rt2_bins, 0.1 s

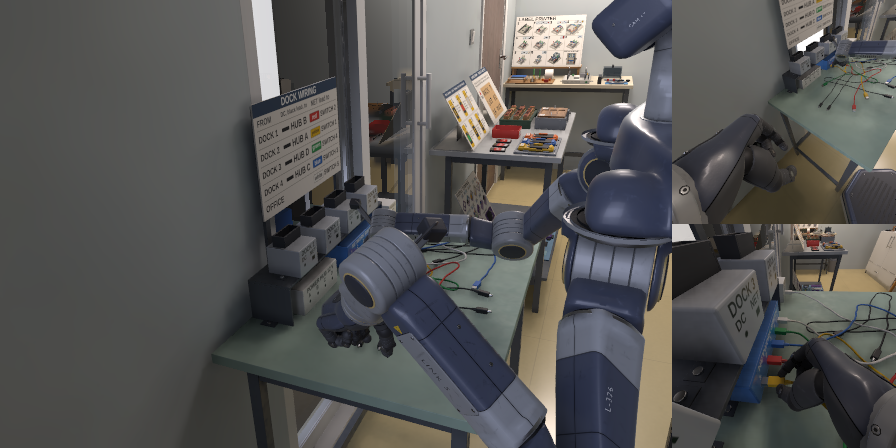R 679 -394 35, 60 -7 -80, -18 -98 -5, 0, tips 11 37 123, 17 60 126, 6 45 63, -10 43 56, -22 42 51. L 363 301 273, -16 -34 -93, -91 42 0, 14, tips 15 -26 124, 16 -68 126, 6 -43 74, -10 -41 66, -21 -39 59. Base. Camera 119 891 714, 41 -83 -38, -90 -42 -6

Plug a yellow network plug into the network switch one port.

0 130 130 128 128 128 128 255 129 130 126 129 126 126 128 128 128 128 128 128 128 128 128 128 128 128 128 128 128 217 128 128 128 128 128 128 128 128 128 128 128 128 128 128 128 128 128 128
